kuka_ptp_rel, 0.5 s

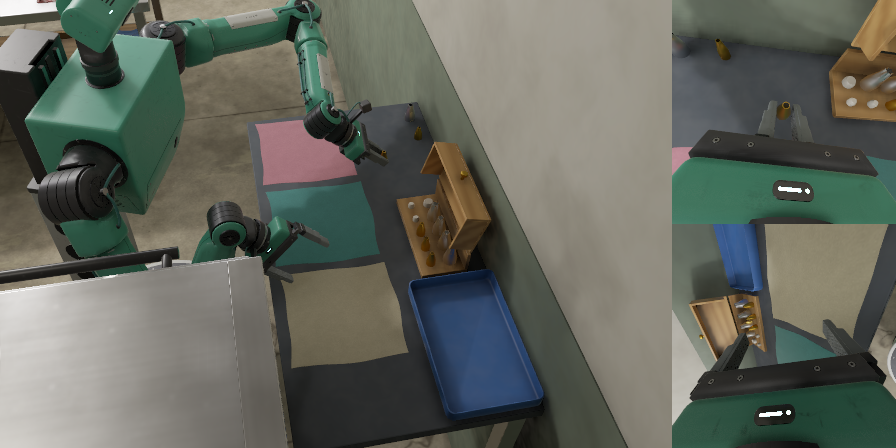R joints 21 14 -8 140 -156 109 -89, 528 -196 992, 68 24 -69, -60 -36 -71, 110. L joints 80 46 -94 119 29 -86 94, 643 223 924, 71 21 -67, 27 -96 -1, 21. Torso joints 608. Base. Camera 750 -1061 2126, -12 65 -75, 99 17 0

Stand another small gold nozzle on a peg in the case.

R: PTP_REL {A1 -0.14, A2 0.02, A3 0.01, A4 0.05, A5 -0.03, A6 -0.10, A7 -0.03}
L: PTP_REL {A1 0.61, A2 -16.20, A3 0.95, A4 -13.98, A5 1.24, A6 -2.27, A7 0.02}
L: GRIP(17.7)
